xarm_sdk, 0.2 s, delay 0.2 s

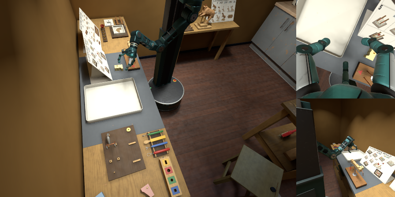R 182 -592 1015, 9 -50 -86, -97 16 -19, 91, tips 0 -54 152, 47 27 152, -47 27 152. Base. Camera 1077 -836 1863, -51 27 -82, 40 92 6
arm.set_servo_cartesian([182.3, -591.9, 1015.2, -167.7, -27.8, -105.3])
arm.set_gripper_position(526)
arm.move_thumb(0.0, -53.8, 152.2)
arm.move_index(47.1, 27.2, 152.3)
arm.move_middle(-46.7, 27.0, 152.2)
base.move(0.0, 0.0, 0.0)

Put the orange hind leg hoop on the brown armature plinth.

arm.set_servo_cartesian([182.3, -592.5, 1015.0, -167.7, -27.8, -105.1])
arm.set_gripper_position(529)
arm.move_thumb(0.0, -54.0, 152.3)
arm.move_index(47.3, 27.4, 152.3)
arm.move_middle(-46.6, 27.6, 152.3)
base.move(108.1, -3.1, -3.4)
